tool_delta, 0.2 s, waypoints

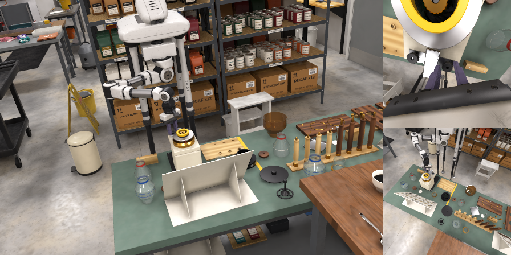R -213 909 1639, 0 100 1, -75 0 -66, 31. Base. Camera 1117, -6 48 88, 99 12 0

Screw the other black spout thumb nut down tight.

R500500501500500476469 B500500500
